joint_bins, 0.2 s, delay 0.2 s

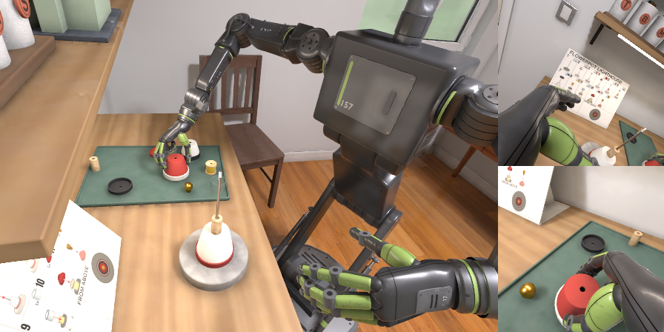R joints 34 89 -75 105 -111 5 -130, 402 -395 55, 11 47 -88, 97 -23 0, 59, tips 15 11 124, 24 82 125, 6 87 125, -10 41 59, -21 40 53. L joints 67 79 -75 112 139 -22 17, 475 198 307, -1 -93 -38, -100 1 0, 96, tips 15 12 123, 21 -106 124, 4 -106 125, -13 -107 122, -28 -104 102. Torso joints 470. Base. Camera 756 286 625, -57 -57 -59, -76 64 12

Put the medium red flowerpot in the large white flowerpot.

137 139 143 144 142 149 122 117 128 128 128 128 128 128 128 128 128 127 129 127 128 128 128 128 128 128 128 128 128 128 255 128 128 128 128 128 128 128 128 128 128 128 128 128 128 128 128 128 128 128
